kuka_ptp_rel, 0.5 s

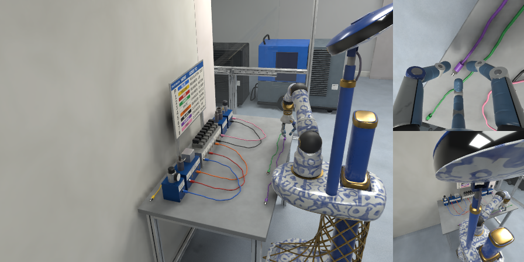R joints 72 56 -2 70 2 55 -79, 231 -555 879, -1 1 -100, 100 8 -1, 33, tips 0 -24 146, 21 12 147, -21 12 147. Torso joints 571. Base. Camera 26 1469 1928, 36 -82 -45, -93 -37 -7

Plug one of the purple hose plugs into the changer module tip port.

PTP_REL {A1 0.02, A2 0.67, A3 -0.04, A4 -0.95, A5 0.03, A6 0.72, A7 0.14}
GRIP(33.5)
